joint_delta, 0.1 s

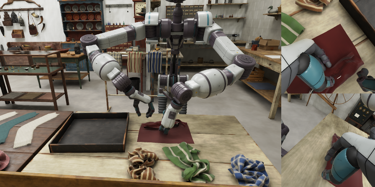R joints 87 58 -98 102 114 -53 -64, 554 -210 873, -11 0 -99, -6 100 1, 29, tips 21 33 153, 30 83 155, 5 83 154. L joints 78 22 -84 82 81 -73 58, 618 -91 844, -70 -21 -68, -71 16 68, 30, tips 21 -32 153, 30 -84 154, 6 -82 154. Torso joints 533. Base. Camera 1575 -107 1402, -93 -11 -36, -11 99 -2

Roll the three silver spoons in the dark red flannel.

R502506507497497502494501t500499500i500500500m500501500 L500500500500500500499501t500500500i500500500m500498500 B500500500
